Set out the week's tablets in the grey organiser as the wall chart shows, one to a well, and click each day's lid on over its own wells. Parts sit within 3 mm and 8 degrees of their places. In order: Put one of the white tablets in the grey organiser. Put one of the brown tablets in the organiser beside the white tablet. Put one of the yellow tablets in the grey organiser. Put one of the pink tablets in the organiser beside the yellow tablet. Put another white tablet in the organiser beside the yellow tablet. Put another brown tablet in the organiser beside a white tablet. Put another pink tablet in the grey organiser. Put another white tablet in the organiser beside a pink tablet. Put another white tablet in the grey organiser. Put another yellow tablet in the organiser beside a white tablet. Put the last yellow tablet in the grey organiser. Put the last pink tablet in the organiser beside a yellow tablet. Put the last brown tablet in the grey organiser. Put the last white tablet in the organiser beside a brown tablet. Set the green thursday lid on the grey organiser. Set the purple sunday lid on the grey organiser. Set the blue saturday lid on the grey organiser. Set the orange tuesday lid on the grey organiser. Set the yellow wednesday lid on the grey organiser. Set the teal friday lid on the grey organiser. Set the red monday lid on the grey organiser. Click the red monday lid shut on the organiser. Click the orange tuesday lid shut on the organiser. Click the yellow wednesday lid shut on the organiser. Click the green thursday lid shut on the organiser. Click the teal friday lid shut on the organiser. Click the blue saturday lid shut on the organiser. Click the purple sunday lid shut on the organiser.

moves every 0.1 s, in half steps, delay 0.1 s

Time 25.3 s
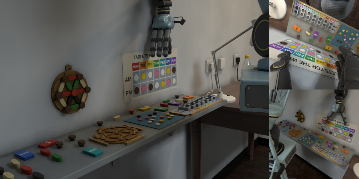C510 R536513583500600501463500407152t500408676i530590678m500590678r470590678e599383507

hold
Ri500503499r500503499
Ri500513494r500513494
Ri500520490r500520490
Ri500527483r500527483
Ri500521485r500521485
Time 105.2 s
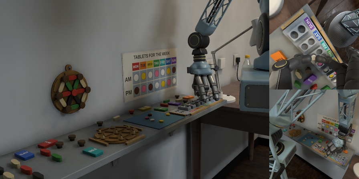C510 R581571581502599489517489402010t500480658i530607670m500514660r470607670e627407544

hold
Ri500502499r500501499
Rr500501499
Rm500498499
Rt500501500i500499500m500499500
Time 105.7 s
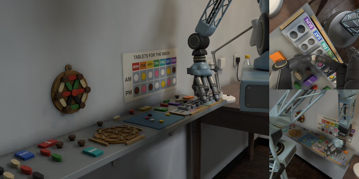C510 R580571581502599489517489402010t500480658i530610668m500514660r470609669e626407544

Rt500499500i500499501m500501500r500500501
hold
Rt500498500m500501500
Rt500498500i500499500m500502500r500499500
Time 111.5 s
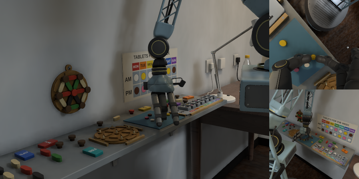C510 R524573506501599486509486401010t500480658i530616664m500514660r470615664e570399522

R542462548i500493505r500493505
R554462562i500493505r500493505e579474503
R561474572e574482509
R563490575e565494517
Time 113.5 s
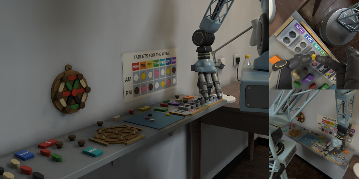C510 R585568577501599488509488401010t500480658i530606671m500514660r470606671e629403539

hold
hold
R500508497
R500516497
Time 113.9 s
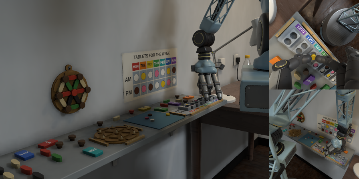C510 R585569577501599489508489401010t500480658i530606671m500514660r470606671e628403539

R500516500m500497499r500501499
R500512500i500501499
Rr500502499
Ri500502498r500502499
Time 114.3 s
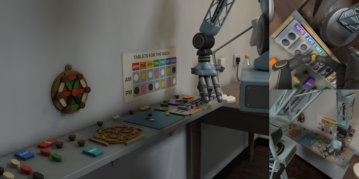C510 R585571577501599488508488401010t500481658i530607670m500514660r470607670e627405541

R500500500r500502499
Ri500502499r500501499
Rt500502499m500498499
Rt500501500i500499500m500499500
Rt500499500i500498501m500501500r500500501
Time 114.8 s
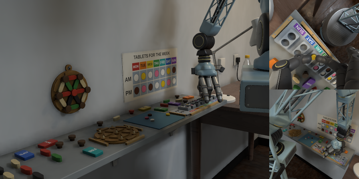C510 R585571577501599489508489401010t500481658i530609669m500514660r470609669e627405541

hold
Rt500498500m500501500
Rt500498500m500502500
Rt500496500m500504500r500500499
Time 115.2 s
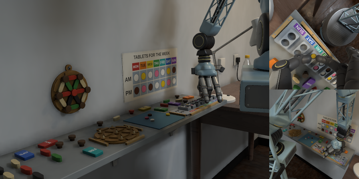C510 R585571577501599489508489401012t500480658i530607670m500515661r470609670e627405541

Rt500492501i500506496m500508500r500505496
Rt500492501i500511492r500508494
Rt500493501i500512492r500512491
Rt500495500i500509493r500510492
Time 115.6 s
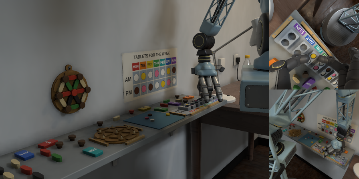C510 R585571577501599489508489401027t500473658i530617663m500523661r470616664e627405541

Ri500507495m500500499r500508493
R500498500t500498500
R500490500t500500501i500503498
R497482497t500503500
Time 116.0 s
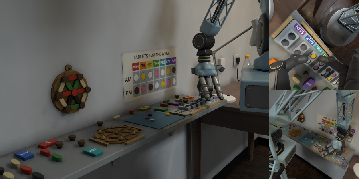C510 R585571577501599489508489401029t500470658i530624658m500522660r470623658e627405541

R487474487500496500500t500505500r500501499
R473472473500494500500
R452482455499490499500
R437494439499488499500
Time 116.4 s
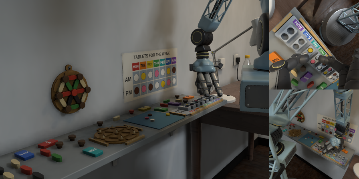C510 R579566571501599489513488401025t500474658i530624657m500522660r470624657e625400536

R428500433499486499500
R428500430499486501500
R430500432499486501500
R430500432497486500500
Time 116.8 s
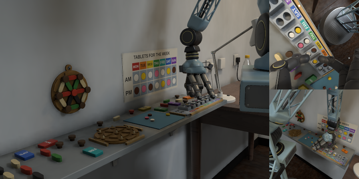C510 R564566557503599488522488403024t500475658i530624657m500522660r470624657e613398534

R427498432497486500500
R428500431499486501500
R429500432500486500500
R429500432499486499500
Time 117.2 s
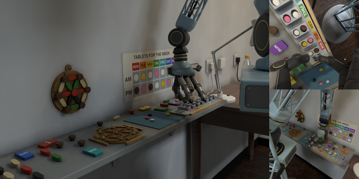C510 R548566542505599488532487406024t500475658i530624657m500522660r470625657e601398532

R429506435497486500500
R435514438499488501500
R449520452499490501500
R466520466
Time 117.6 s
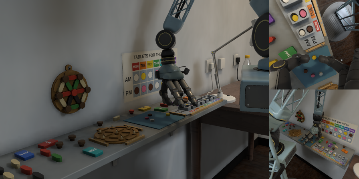C510 R536568530506599488540487409024t500475658i530624657m500522660r470625657e591399532

R484514484499498501500
hold
hold
hold
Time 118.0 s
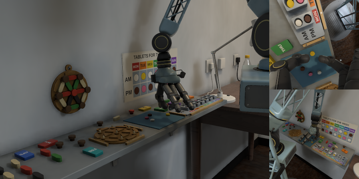C510 R533570527506599487542486410024t500475658i530624657m500522660r470625657e586401533

R500518503
R500534503
R500532503
R500518500
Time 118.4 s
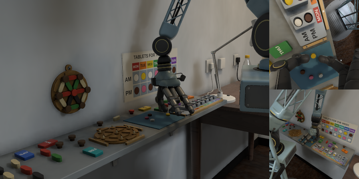C510 R533575528506599487542486410024t500475658i530624657m500522660r470625657e582404536

R500506500
hold
R500502500
hold
Rm500499500
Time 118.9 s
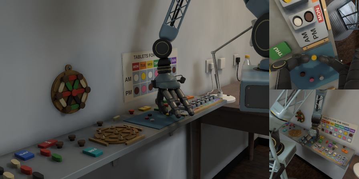C510 R533576528505599488542486410024t500475657i530624657m500522660r470625657e582405536

Rt500503500m500495500
hold
Rt500504500m500495500
Rm500495500
Rt500503500m500495500
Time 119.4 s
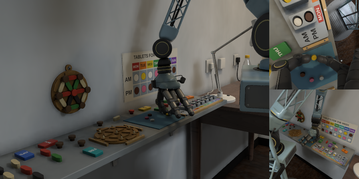C510 R533576528505599487542486410014t500479657i530624657m500516660r470625657e582405536

Rt500503500m500495500
Rt500504500m500495500
Rt500500499i500499501m500498499r500499501
Rt500501499i500496504m500497498r500495504
R500500500i500494505r500493506
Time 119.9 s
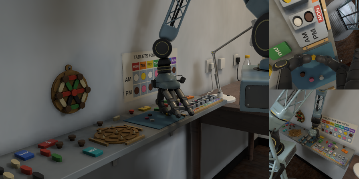C510 R533576528505599487542486410010t500480658i530624657m500514661r470624657e582405536

R500492500t500503499i500493506m500495498r500493506
R501484501i500493505r500493505
R511474514i500494504r500492506
R524464530500504500500i500496503r500492505
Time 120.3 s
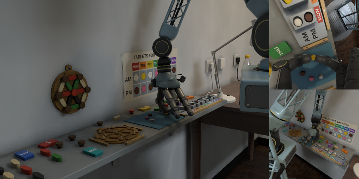C510 R533574528506599487542486410010t500480658i530615665m500513660r470615664e585403535

R544460550500508500500i500494504r500493504
R559462565500510500500i500494504r500494504
R565476574500512500500
R566492575500512500500
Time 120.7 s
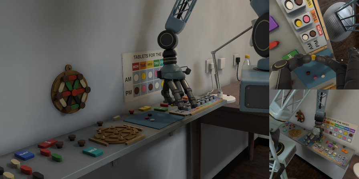C510 R543566539505599487536487408010t500480658i530609669m500513660r470607670e600399534

R565500574501512499500i500497501
R565500574501512499500
R565500574501512501500
R565502574501510501500
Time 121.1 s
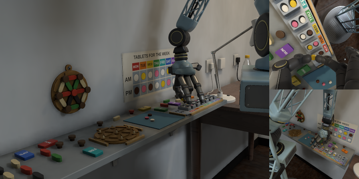C510 R555566553504599487529487405010t500480658i530605671m500513660r470605671e609399536

R565502574501510499500
R563500575501512499500
R565500574503512500500
R566500572503512500500
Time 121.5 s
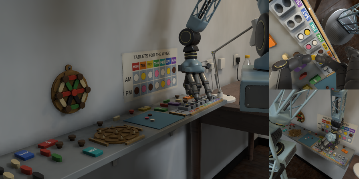C510 R571566571502599487520487403010t500480658i530605671m500513660r470605671e622403539

R563500572503512500500
R558502569501510499500
R547508552501508499500
R530516535
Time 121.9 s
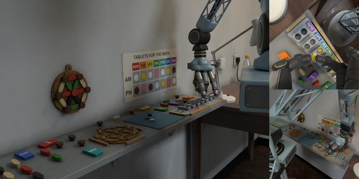C510 R584566586501599488512488402010t500480658i530605671m500513660r470605671e630406542

R514512517501502499500
R506504506
hold
hold
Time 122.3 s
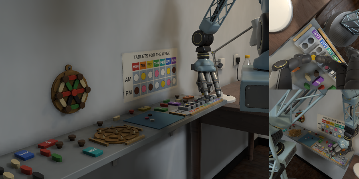C510 R587568590501599488511488401010t500480658i530605671m500513660r470605671e631408543

R500508497
R501516496
R501518496i500502500m500496498r500501499
R501512499i500502499r500502499
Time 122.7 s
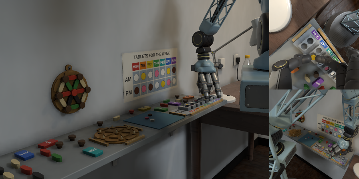C510 R588570589502599488511488401010t500480658i530605670m500513660r470605671e630409544

Rt500502499i500502499r500503498
Rm500497498
R500500500i500502499r500502499
Ri500502499
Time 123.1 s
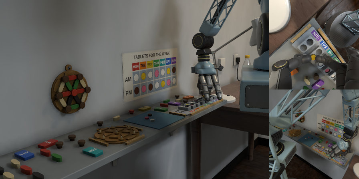C510 R588571589502599489511488401010t500480658i530608670m500513660r470608669e630409545

Ri500501499m500498499
Rt500501500i500499500m500499500r500499500
Rt500499500i500499501m500501500
Rr500499500
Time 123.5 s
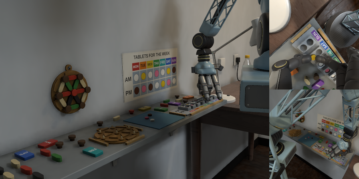C510 R588571589502599489511488401010t500480658i530608669m500513660r470608669e630409545

Rt500498500m500501500
Rt500498500m500502500
Rt500496500m500504500
Rt500492501i500505496m500508500r500506497
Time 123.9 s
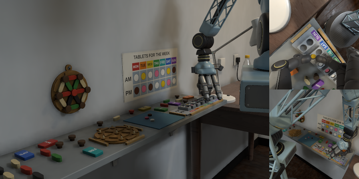C510 R588571589502599489511488401014t500478658i530608670m500516660r470608669e630409545

Rt500492501i500510492r500510494
Ri500512491r500511492
Ri500510492r500509493
Rt500498500i500507495r500507494
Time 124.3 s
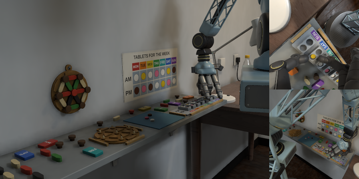C510 R588571589502599489511489401028t500471658i530620661m500522660r470620661e630409545

R499498499t500499500
R499490499t500501500i500502498
R497482497500502500500t500503500i500501499r500504496
R486474486500508500500t500504500
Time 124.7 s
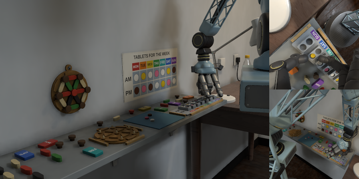C510 R587569589502599489510489401028t500472658i530624658m500522660r470621660e630408543

R469474472500514500500
R444482449500524500500
R427494432500532500500
R418498426499538501500t500501500
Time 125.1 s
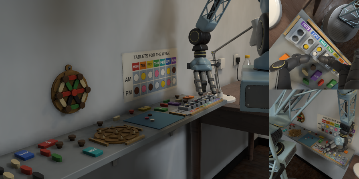C510 R576566579500599489494489401025t500475658i530625657m500522660r470622660e623402539

R417498425497538500500
R417500425497538500500
R415500423499536501500
R418500423500536500500
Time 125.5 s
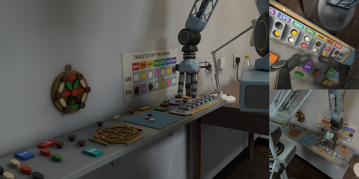C510 R561566565497599488469488406024t500475658i530625657m500522660r470622660e612399535

R420498425500536500500
R417500425499538501500
R417500425499536501500
R420500425499536501500
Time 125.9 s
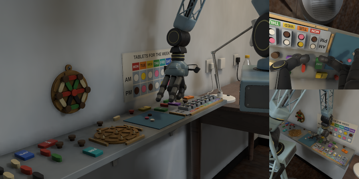C510 R541566547493599490442488420024t500475658i530625657m500522660r470622660e593395527

R421500426499536501500
R421498429499536501500e448498476
R418500426499536501500e455502483
R420506428499536501500e448506484
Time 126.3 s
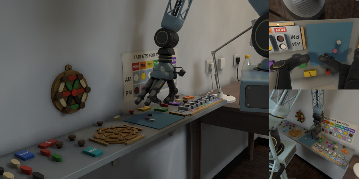C510 R523566531490599492422487438024t500475658i530625657m500522660r470622660e580394521

R424514429500534500500e441510483
R438518443500526500500e442512481
R458520460500518503500
R479514482500510503500
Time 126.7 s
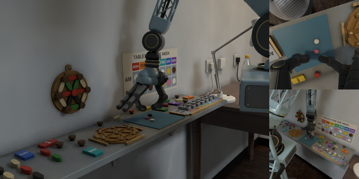C510 R510569519488599494412487455024t500475658i530625657m500522660r470622660e567396516

R494506494
hold
hold
R500518500
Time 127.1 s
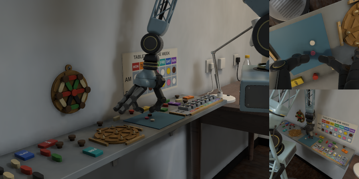C510 R509570518487599494411486456024t500475658i530625657m500522660r470622660e566397516

R503534500
R501532501
R501518501
R500508500
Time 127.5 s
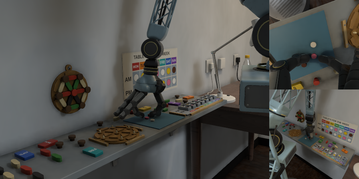C510 R509576518487599494411486456024t500475658i530625657m500522660r470622660e562400518

hold
hold
Rt500501501m500498500r500503497
Rt500504501m500495500
Rm500495500
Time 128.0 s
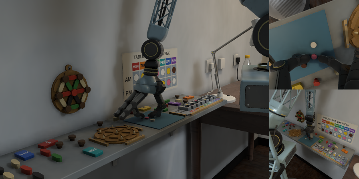C510 R509576518487599494411486456021t500477658i530625657m500521660r470621660e561400518

Rt500504500m500495500
Rt500503500m500495500
Rt500503500m500495500
Rt500503500m500495500
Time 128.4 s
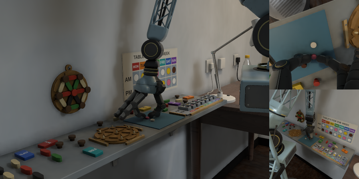C510 R509576518487599494411486456011t500481658i530625657m500515661r470621660e561400518

Rt500499500m500498499
Rt500501499i500494505m500496497r500500499
Ri500493506r500497502
R500500500t500503499i500493506m500496498r500497503
R500492500i500492506r500499501
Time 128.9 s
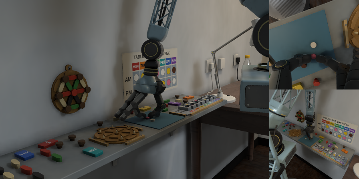C510 R509576518487599494411486456010t500480658i530619661m500514660r470615665e561400518

R504484501i500492506r500500499
R516472510
R530464524i500494504r500498501
R552460544r500493505e569472504
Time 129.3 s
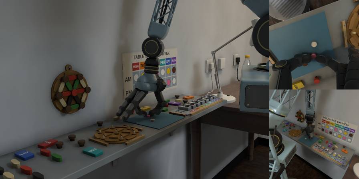C510 R511572520487599494411486456010t500481658i530611668m500514660r470614665e568397517

R569462558e572470502
R578476564i500497501r500494504e571480512
R580492564
R578500564500500497500
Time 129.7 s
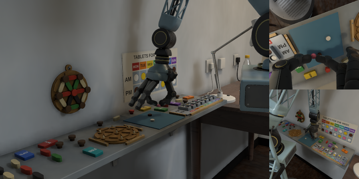C510 R526566532487599494411486456010t500481658i530606670m500514660r470607670e583393520

R578500564
R578500564
R579500565
R578500564
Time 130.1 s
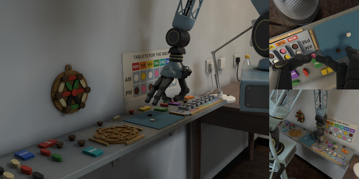C510 R543566546488599494411487456010t500481658i530606670m500514660r470606671e597393526

R578500561
R578500564
R579500565
R578500564
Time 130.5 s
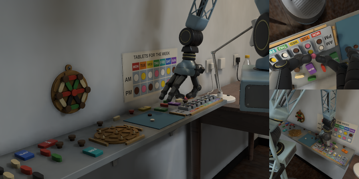C510 R560566559488599494411487456010t500481658i530606670m500514660r470606671e611395530

R576500562
R578500564
R578502564
R576500562
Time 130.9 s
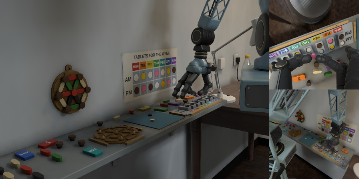C510 R577566573488599494411487456010t500481658i530606670m500514660r470606671e624398533

R572502558501500496500
R556508545
R537516531
R518512516
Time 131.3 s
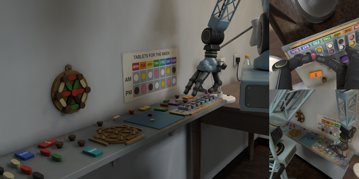C510 R590567584490599494411488456010t500481658i530606670m500514660r470606671e631401536

R504504504
hold
hold
R497508503
